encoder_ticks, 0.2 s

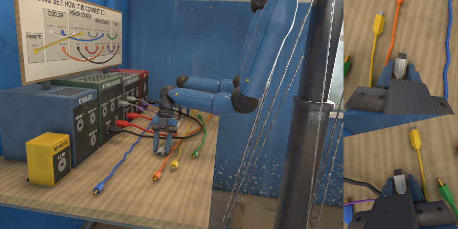R joints 19 2 89 -29 -82 73, 428 -450 20, -1 -50 -87, -100 0 0, 37. L joints -26 6 85 -27 -103 112, 434 152 20, 0 50 -87, 100 -1 0, 37. Torso joints 789. Base. Camera 235 1119 427, 16 -95 -26, -98 -18 5
2267,2074,3063,1722,1113,2873,37,1748,2118,3010,1735,873,3323,37,789,0,0,2048

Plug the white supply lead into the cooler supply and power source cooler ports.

2266,2074,3064,1722,1113,2873,0,1748,2118,3010,1735,874,3323,0,789,0,0,2048
